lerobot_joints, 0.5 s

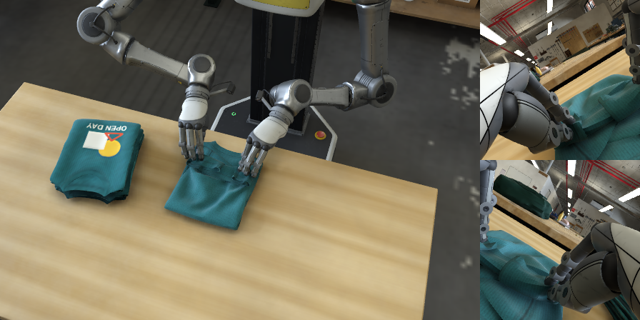R joints 43 44 -85 119 -29 -74 104, 584 -65 846, 56 17 -81, 82 7 57, 0, tips 17 43 134, 28 55 136, 8 59 136, -11 57 133. L joints 9 19 -41 119 -25 -52 52, 586 72 846, 55 -20 -81, -81 12 -58, 0, tips 17 -43 134, 27 -57 137, 7 -61 136, -12 -57 133. Torso joints 688. Base. Camera 1320 298 1908, -57 -19 -80, -31 95 0
{"right_j1.pos": 43.3, "right_j2.pos": 44.1, "right_j3.pos": -84.7, "right_j4.pos": 119.1, "right_j5.pos": -28.7, "right_j6.pos": -74.5, "right_j7.pos": 104.2, "right_grip.pos": 0, "right_thumb_x.pos": 17.3, "right_thumb_y.pos": 43.1, "right_thumb_z.pos": 134.5, "right_index_x.pos": 27.5, "right_index_y.pos": 55.4, "right_index_z.pos": 136.1, "right_middle_x.pos": 8.2, "right_middle_y.pos": 59.0, "right_middle_z.pos": 135.7, "right_ring_x.pos": -11.5, "right_ring_y.pos": 56.9, "right_ring_z.pos": 133.2, "left_j1.pos": 8.6, "left_j2.pos": 19.3, "left_j3.pos": -41.2, "left_j4.pos": 118.7, "left_j5.pos": -25.3, "left_j6.pos": -52.5, "left_j7.pos": 51.5, "left_grip.pos": 0, "left_thumb_x.pos": 17.3, "left_thumb_y.pos": -42.9, "left_thumb_z.pos": 134.4, "left_index_x.pos": 26.9, "left_index_y.pos": -56.8, "left_index_z.pos": 136.5, "left_middle_x.pos": 7.2, "left_middle_y.pos": -60.8, "left_middle_z.pos": 136.3, "left_ring_x.pos": -11.6, "left_ring_y.pos": -56.7, "left_ring_z.pos": 132.9, "t1.pos": 688.1, "forward.pos": 0.0, "left.pos": 0.0, "turn_left.pos": 0.0}

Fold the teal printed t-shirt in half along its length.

{"right_j1.pos": 43.3, "right_j2.pos": 44.1, "right_j3.pos": -84.7, "right_j4.pos": 119.1, "right_j5.pos": -28.6, "right_j6.pos": -74.4, "right_j7.pos": 104.2, "right_grip.pos": 93, "right_thumb_x.pos": 9.6, "right_thumb_y.pos": -5.6, "right_thumb_z.pos": 133.4, "right_index_x.pos": 24.7, "right_index_y.pos": 106.5, "right_index_z.pos": 135.5, "right_middle_x.pos": 6.7, "right_middle_y.pos": 106.8, "right_middle_z.pos": 135.2, "right_ring_x.pos": -11.5, "right_ring_y.pos": 107.6, "right_ring_z.pos": 131.6, "left_j1.pos": 8.6, "left_j2.pos": 19.3, "left_j3.pos": -41.2, "left_j4.pos": 118.6, "left_j5.pos": -25.3, "left_j6.pos": -52.5, "left_j7.pos": 51.5, "left_grip.pos": 91, "left_thumb_x.pos": 9.4, "left_thumb_y.pos": 6.4, "left_thumb_z.pos": 132.9, "left_index_x.pos": 25.3, "left_index_y.pos": -108.5, "left_index_z.pos": 135.1, "left_middle_x.pos": 6.0, "left_middle_y.pos": -106.2, "left_middle_z.pos": 135.6, "left_ring_x.pos": -11.6, "left_ring_y.pos": -106.9, "left_ring_z.pos": 131.1, "t1.pos": 688.1, "forward.pos": -0.1, "left.pos": 0.0, "turn_left.pos": 0.0}
